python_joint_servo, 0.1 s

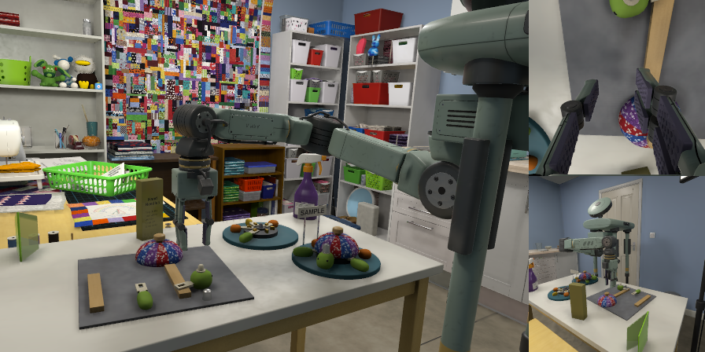R joints -4 101 -85 96 -78 94 -74, 535 418 75, 0 -1 -100, 7 100 -1, 40. Torso joints 556. Base. Camera -240 722 365, 84 -51 -18, -51 -86 5
arm.servo_j([-0.078, 1.763, -1.480, 1.684, -1.368, 1.648, -1.290])
arm.gripper.move(0.040)
torso.move(0.556)
base.move(0.000, 0.000, 0.000)

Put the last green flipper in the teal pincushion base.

arm.servo_j([-0.210, 1.768, -1.495, 1.627, -1.367, 1.635, -1.208])
